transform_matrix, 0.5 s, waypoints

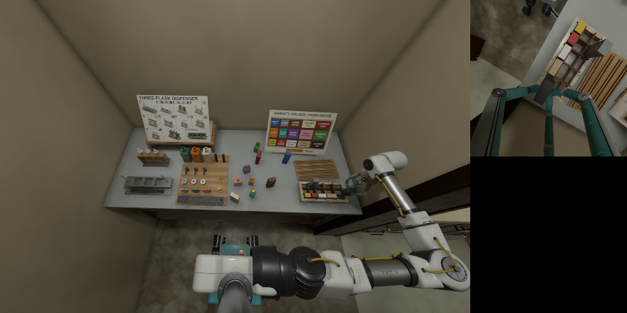R 404 -617 173, -3 1 -100, 100 3 -3, 14, tips 0 -26 200, 5 4 200, -5 4 200. Base. Camera 51 -10 1100, 50 2 -87, 3 -100 -1
matrix: -0.027 0.999 -0.032 0.404 1.000 0.027 0.014 -0.617 0.015 -0.032 -0.999 0.173; gripper: 0.014; thumb: 0.000 -0.026 0.200; index: 0.005 0.004 0.200; middle: -0.005 0.004 0.200
base: 0.000 0.000 0.000

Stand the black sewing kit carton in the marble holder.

matrix: 0.001 0.999 -0.032 0.403 1.000 -0.001 0.005 -0.627 0.005 -0.032 -0.999 0.114; gripper: 0.000; thumb: 0.000 -0.010 0.196; index: -0.003 -0.005 0.195; middle: 0.001 -0.006 0.196
base: 0.000 0.001 0.000
